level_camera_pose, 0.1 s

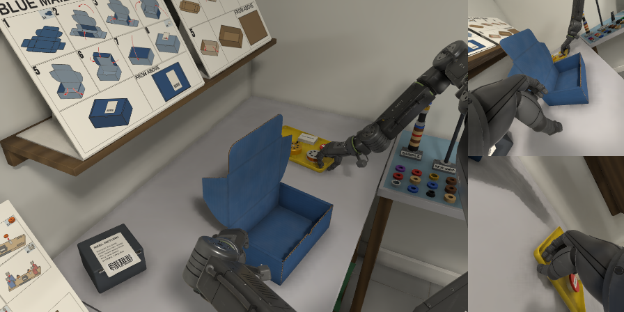R 310 729 1068, -11 96 24, -89 -21 40, 14, tips 13 29 104, 15 56 105, 3 54 105, -9 35 48, -18 35 44. L 19 597 540, 19 95 24, -7 26 -96, 60, tips 13 -3 104, 18 -75 105, 3 -76 105, -11 -77 102, -23 -78 91. Base. Camera 1507, 0 54 84, 100 0 0
R578682517489596524411479540014t500500500i500500500m500500500r500500500l500500500 L505649385519595524493526404060t500500500i500500500m500500500r500500500l500500500 B500500500

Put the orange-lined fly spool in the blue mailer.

R578682517489596524411479540049t500478500i503517500m501518500r501498504l501499504 Lm500499500l500499500
